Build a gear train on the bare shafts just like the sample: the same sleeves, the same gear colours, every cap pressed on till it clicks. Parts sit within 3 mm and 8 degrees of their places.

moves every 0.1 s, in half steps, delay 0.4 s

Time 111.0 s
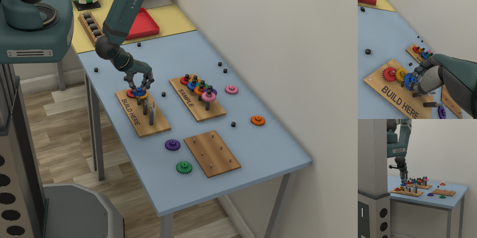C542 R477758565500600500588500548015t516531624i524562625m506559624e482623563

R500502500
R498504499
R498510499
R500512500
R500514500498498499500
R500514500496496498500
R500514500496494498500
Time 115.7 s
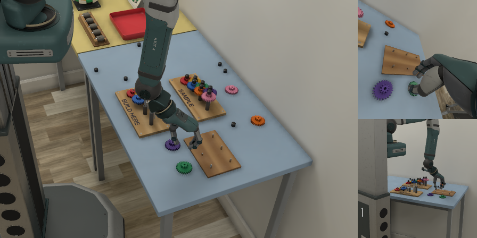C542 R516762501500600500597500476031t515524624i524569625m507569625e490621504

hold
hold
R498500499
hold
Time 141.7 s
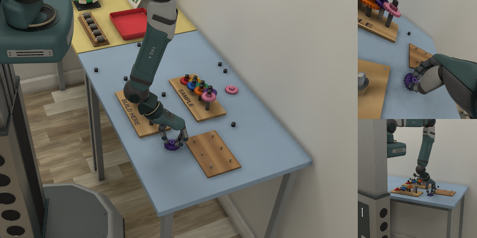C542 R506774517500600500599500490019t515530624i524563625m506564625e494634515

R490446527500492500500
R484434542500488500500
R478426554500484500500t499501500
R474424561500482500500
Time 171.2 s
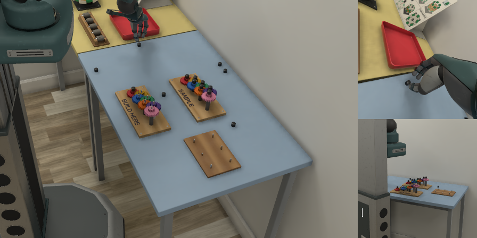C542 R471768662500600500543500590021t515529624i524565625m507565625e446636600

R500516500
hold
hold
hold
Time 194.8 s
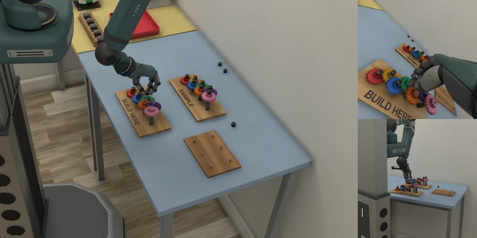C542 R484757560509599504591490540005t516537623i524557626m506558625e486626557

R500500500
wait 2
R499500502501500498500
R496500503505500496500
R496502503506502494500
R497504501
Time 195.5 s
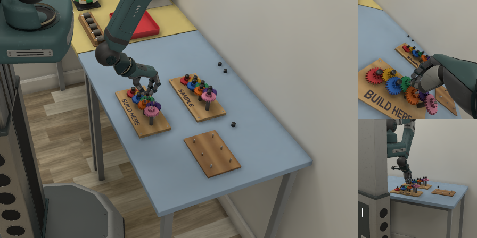C542 R484757560509599504591490540005t516537623i524557626m506558625e486627557

R500508500502500496500
R500514500501500498500
R500514500
R500514500
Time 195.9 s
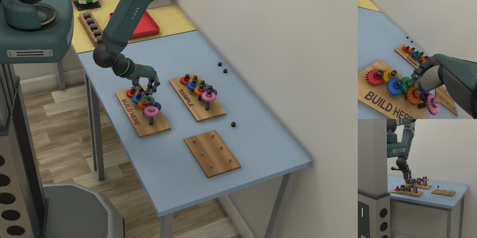C542 R483757561512599507591486539005t516537623i524557626m506558625e486629557

R500512500
R500512500
R500512500
R500512500
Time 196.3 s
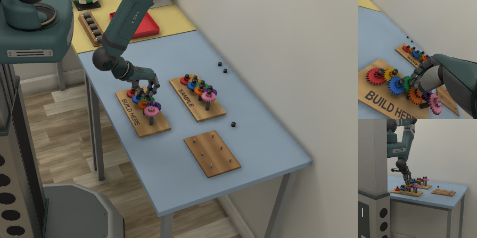C542 R483760561513599507591485539005t516537623i524557626m506558625e487632558

R500510500
R500508500
R500502500
R500498500
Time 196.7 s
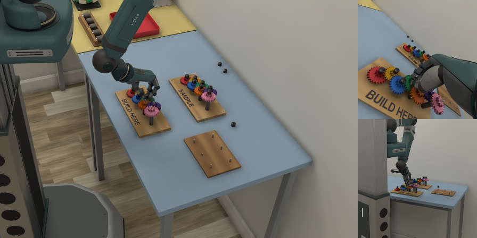C542 R483762561514599507591485539004t515538623i524556625m506558625e487634558

R500494500
R500492500
R500492500
hold
hold
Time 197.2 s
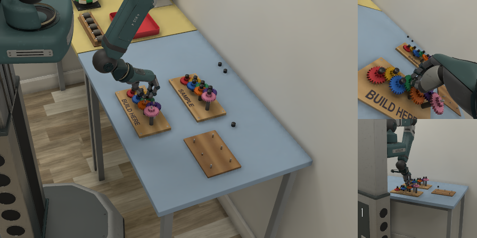C542 R483761561513599507591485539004t515538623i524556625m506558625e487634558

R500496500t502509497i499495498m500495498
R500498500t500501500i500500501m500499500
Rt500498500i500502500m500502500
Rt500496500i500504500m500504500
R503488504t500490500i501514500m500511499
R510476507t500474500i501526498m500520498
R524464518500498500500t500476501i499523499m500522499
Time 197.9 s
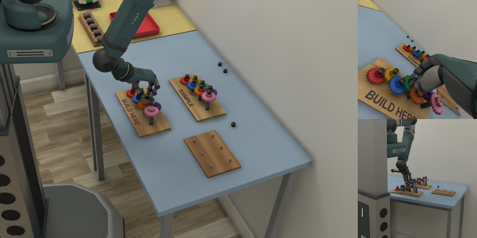C542 R483761561513599507591485539007t516537623i524557626m506559626e487633558

R538460527499496502500t500483501i499515499
R552466542499494502500i499505500m501507500
R566480554499494502500
R576496561498494504500
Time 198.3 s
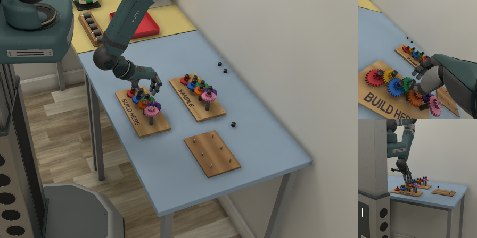C542 R484758561513599507591485539029t515526624i525570626m506569625e486630558

R581510569497492505500
R579516572497492505500
R578516574497492505500
R577516576497492505500
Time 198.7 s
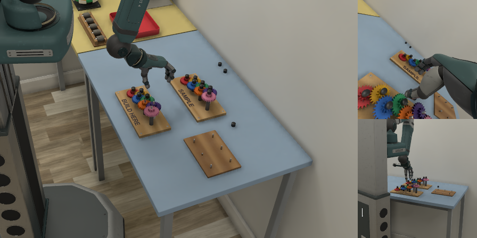C542 R495752569512599507590486542061t515509625i524584625m506584625e483618559

R577516576497492505500
R574516578497492505500
R571516579497492505500
R570516581498492504500
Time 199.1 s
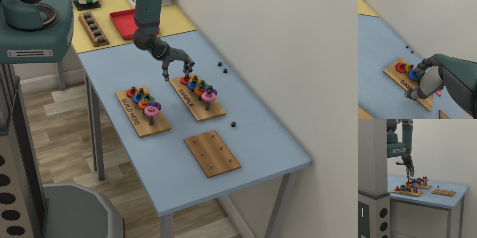C542 R511755584508600505588491547061t515509625i524584625m507585625e481617563

R569516583498492504500
R568516585498494504500
R565516585499494502500
R558518582499494502500
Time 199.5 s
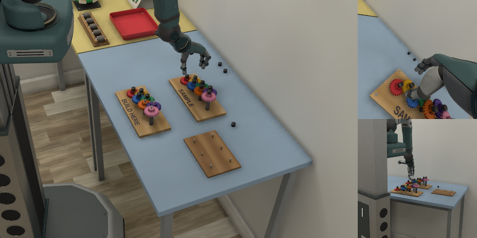C542 R527759600503600503585496552061t515509625i524584625m507585625e480623567

R552520571500494500500
R539520555
R524520536501498498500
R513514518501498498500
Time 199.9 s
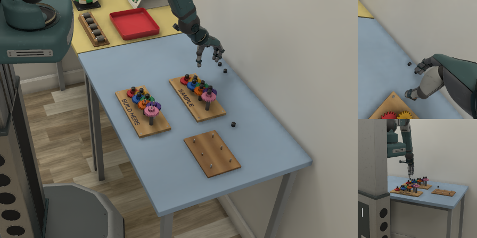C542 R541762618500600501583499556061t515509625i524584625m507585625e480636571

R505510507
hold
R500504500m500500501
hold
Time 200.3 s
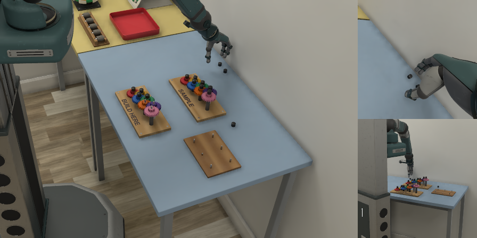C542 R549766630499600500581501559061t515509625i524584625m507585625e478651573

hold
hold
R500510500
R501522498
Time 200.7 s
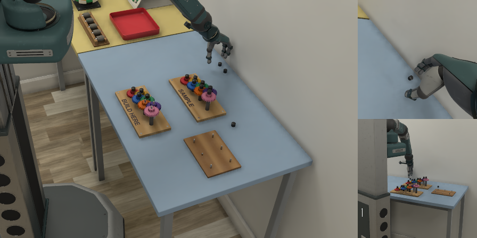C542 R550768631500600500581500559060t515509625i524584625m507584625e478653573

R499530497
R499532497
R500524500
R500516500
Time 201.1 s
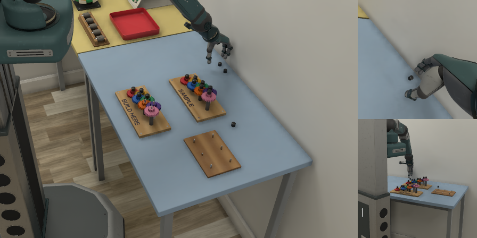C542 R550768631500600500581500559060t515509625i524584625m507584626e478655573

R500508500
hold
hold
hold
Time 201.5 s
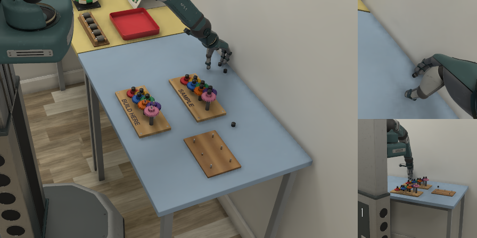C542 R550774630500600500581500559060t515509625i524584625m507584626e477662572

Rt500511500i500488501m500488500
hold
Rt500511499i500488500m500487499
Rt500510499i500487499m500487499
Rt500510500i500493500m500494500
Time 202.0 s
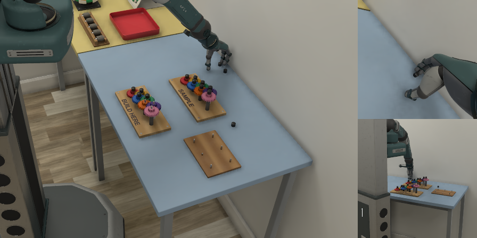C542 R550776630500600500581500559060t515509625i524584625m507584626e476663572

Rt500509500i500494500m500495500
Rt500499500i500499500
Rt500507498i499493498m499492498
Rt500503499i500497499m500498499
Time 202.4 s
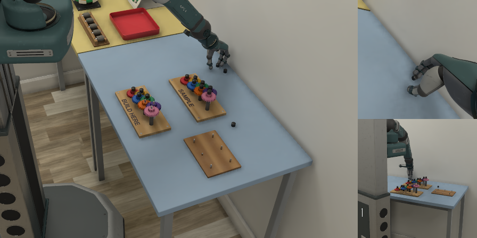C542 R550776630500600500581500559030t515523624i524568625m507567625e476663572

Rt501513497i499494498m499495498
Rt500500501i501502501m500502501
Rt500503500i500499500m500498500
Rt500508498i500496499m500495499
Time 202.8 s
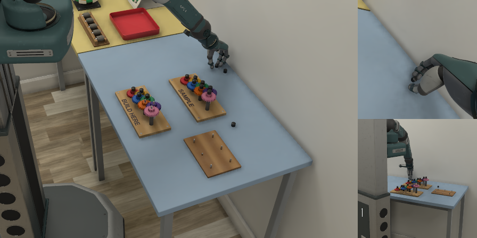C542 R550776630500600500581500559018t515529624i523562625m506562625e476663572

Rt499498501i500501501m500502501
Rt499496501
Rt499494502i500503501m500504501
hold
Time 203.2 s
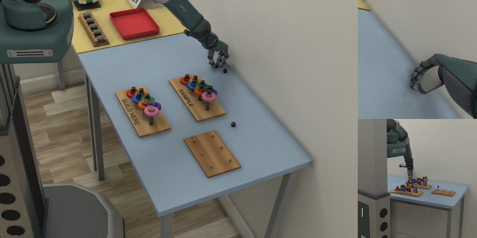C542 R550776630500600500581500559012t516534623i523561625m506561624e476663572

Rt500499500
hold
Rt501507500i500495500m500495500
R500498500t500505500
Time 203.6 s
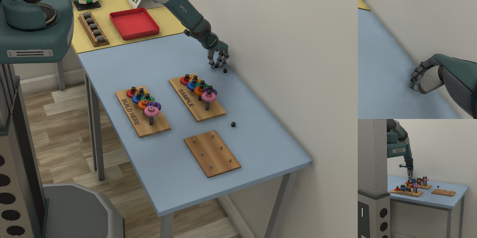C542 R550776630500600500581500559018t515530625i523563626m506563625e476663572

Rt500505500i500494500m500495500
Rt500503500i500494500m500495500
Rt501505498i500497499m500498499
Rt502516495i499494497m500494497
Rt503525489i498490495m499491494
Rt503526489i497488495m499489494
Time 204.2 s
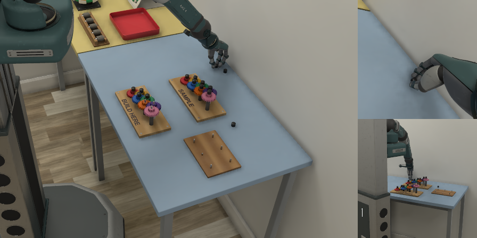C542 R550775630500600500581500559010t515534625i524559626m506559626e476663572

Ri497487495m499488494
hold
Rt502522491
hold
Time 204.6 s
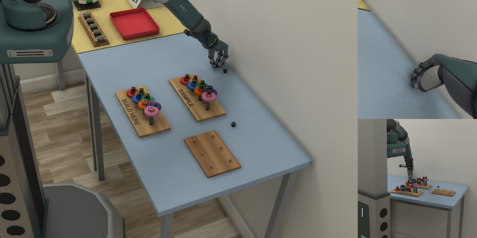C542 R550775630500600500581500559006t515537624i524558625m506558625e476663572

hold
Rt503522491
hold
hold
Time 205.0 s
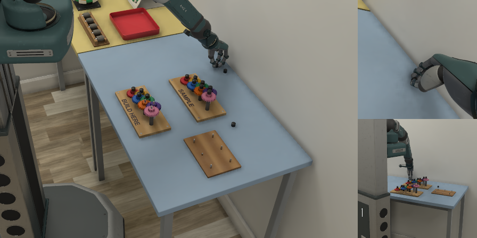C542 R550775630500600500581500559004t516539623i524557625m505558625e476663572

hold
hold
hold
hold
hold
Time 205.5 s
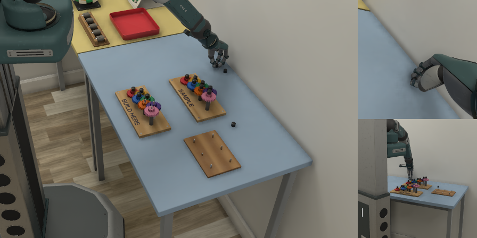C542 R550775630500600500581500559004t516539624i524558625m505557625e476663572

hold
R499490497
R498480495
R492466482500502500500
R482460463500504500500
R467456439500506500500
R456460422500506500500
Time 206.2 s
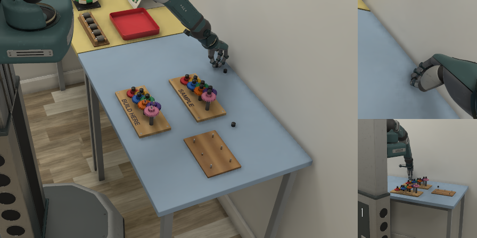C542 R550775630500600500581500559004t516539624i524558625m505557625e477662572

R447462410500508500500
R440466404500508500500
R436468404500508500500
R436470404500510500500
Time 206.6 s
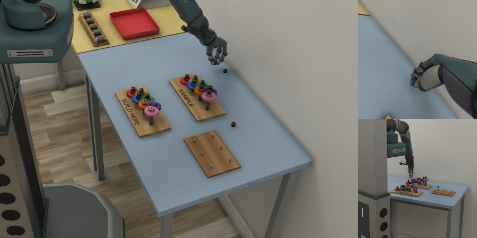C542 R546767623501600501582499557004t516539624i524558625m505557625e479645572

R432474407501510498500
R430478407501510498500
R425484407501508498500
R422490408499510497500
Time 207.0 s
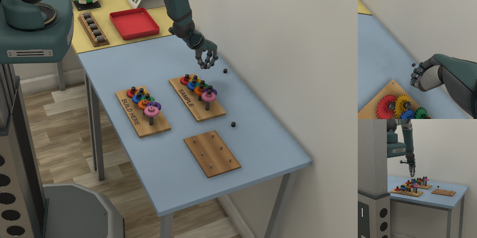C542 R534760604502600501585497552004t516539624i524558625m505557625e481627567

R420494413501510498500
R419496415501510498500
R415496418499510497500
R411498420499510497500
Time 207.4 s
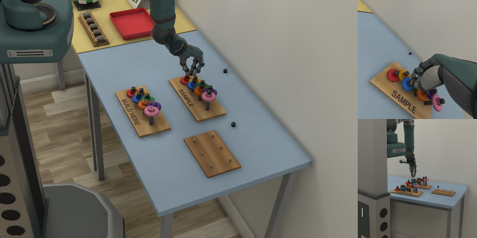C542 R520754585504600503589495546004t516539624i524558625m505557625e481616561

R413498426501510498500
R418502433500510500500
R431506447500508500500
R449510463500506500500
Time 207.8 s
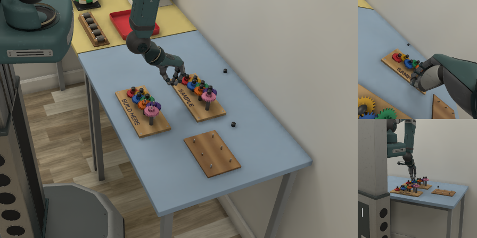C542 R503753568507600503591493540004t516539624i524558625m505557625e483615555

R473512479
R488512489
R497508496
hold
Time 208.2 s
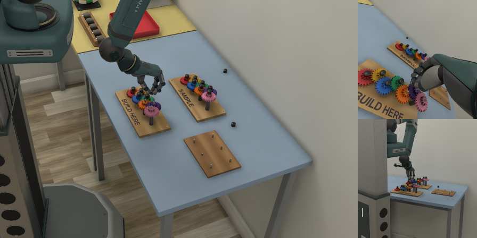C542 R486753555508600503594492533004t516539624i524558625m505557625e487621551

R500500500500500500500
R500500500
hold
hold
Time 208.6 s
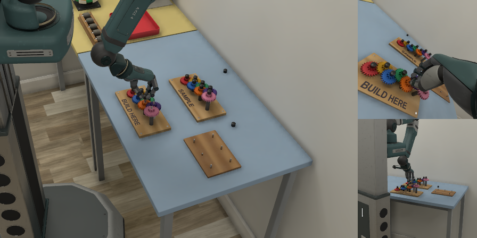C542 R482755552508600503594492532004t516539624i524558625m505557625e489625550

R500502500
R499504502
R499510502
R500514500
R498516499
R500514500
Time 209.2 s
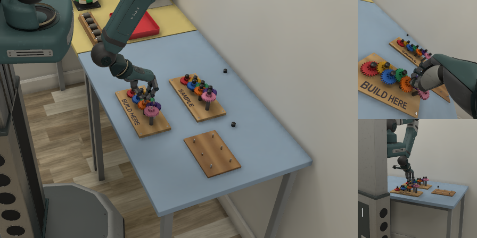C542 R482755552508600503594492532004t516539624i524558625m505557625e489625550

R500512500
R500512500
R500514500
R500512500
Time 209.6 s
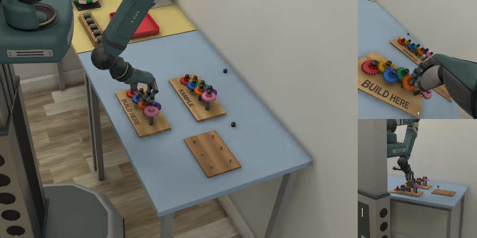C542 R482758552508600503594492532004t517539624i524558625m505557625e489628550

R500510500
Ri498493498
R500504500t500521491
R500498500t499522491m500493497
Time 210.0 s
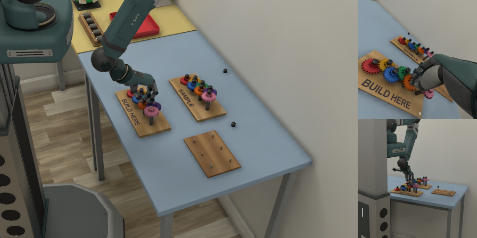C542 R482759552508600503594491532002t518539624i524556625m505556624e489630550

R500496500t498521491i498492497
R502494501t497521491
R502494501
hold
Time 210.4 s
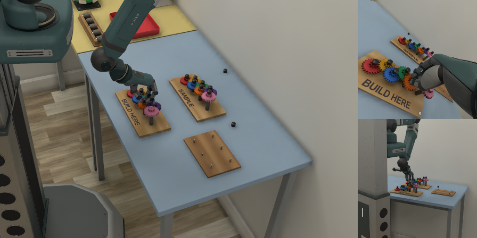C542 R482759552508600503594491532002t518540623i524557625m505557624e489630550

hold
hold
Rt501510497i499496499m500495498
Rt501500500i500500501m500499500
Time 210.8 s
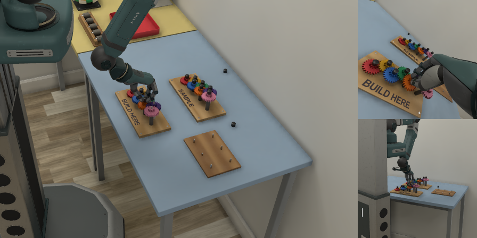C542 R482758552508600503594492532002t516540623i524557625m504558625e489629550

Rt500498500i500502500m500502500
Rt499497500i500504500m500504500
Ri500503499
hold
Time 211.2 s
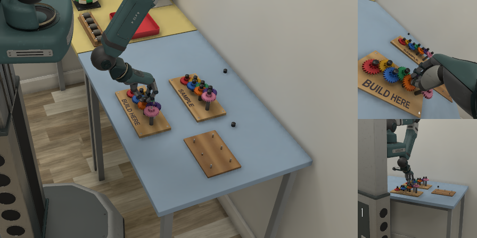C542 R482758552508600503594492532003t516540624i525557626m504559625e489629550

Rm500500499
Rt500500499m500499500
R500496500499500502500
R504490500497500505500
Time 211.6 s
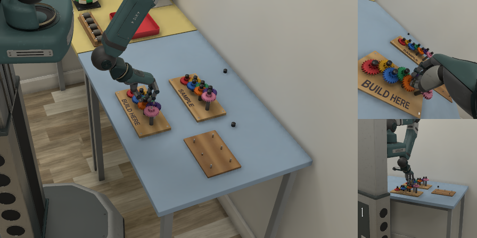C542 R482758552508600503594492532011t515536624i525561625m504562625e489629550

R507484499497500510500t500498500i500501500
R509482500496500512500
R509484500497500510500
Rt500499501i499500500m501500500
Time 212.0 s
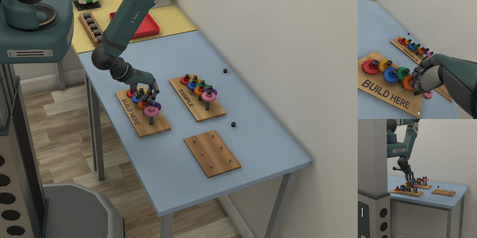C542 R482758552507600502594493532011t515536623i525561625m504562625e489628550

Rt500498501m502500500
hold
hold
Rt500504500i500495500m501495500
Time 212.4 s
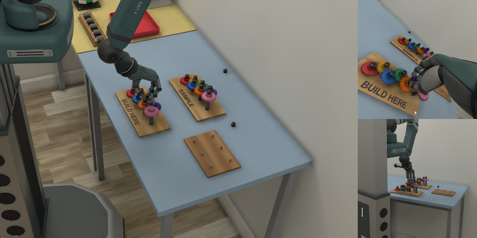C542 R483755552500600500595500532013t515534623i525562625m504561625e487620549

hold
Rt500505500i500495500m500495500
Rt500504500i500495500m500494500
Rt500504500i500495500m500495500
Rt500504500i500495500m500495500
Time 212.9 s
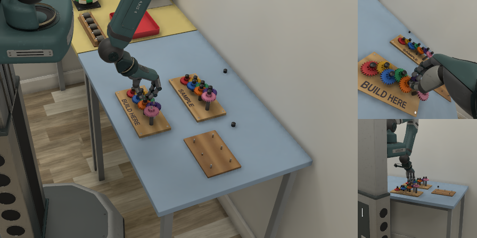C542 R483755552500600500595500532013t515533624i524561625m506561625e487619549

R500502500t500504500i500496500
R500506500t500503499i499497499m500497499
R500510500t501512496i498494498m499493497
R500512500t502520491i497490495m499490494
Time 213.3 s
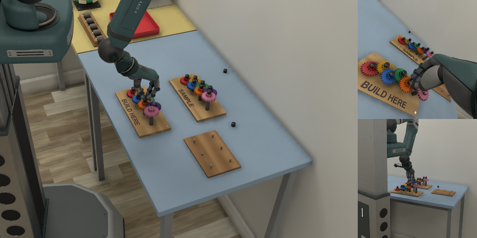C542 R483755552500600500595500532000t515539624i524555626m506554626e487619549

R500514500t502520492i498491496m499490495
R500514500t502514495i499494498m499492497
R502516501t501508497i499497499m500497499
Rt501505499i499498500m500498500
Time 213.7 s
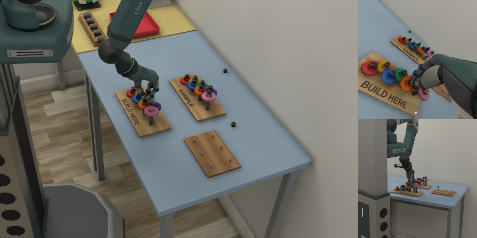C542 R483755552500600500595500532000t515541624i524551625m506551625e488620549

R504512502
R502504501
R502498501m500499499
R502492501
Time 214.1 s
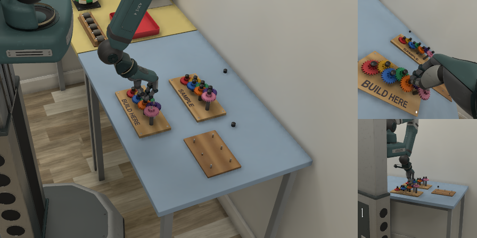C542 R483756552500600500595500532000t515543624i524550625m506548624e488621549

R500492500t500504498i499498499m500500499
Rt500506498i499497499
R500498500t500507498m499498499
Rt501510497i499495498m499496498
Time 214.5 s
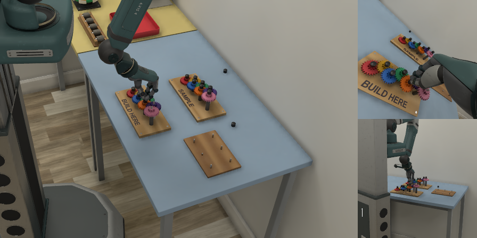C542 R483756552500600500595500532000t516542624i524550626m506548625e488621549

hold
Rm500496498
Rt501510496i498495498m500496498
Rt501509497
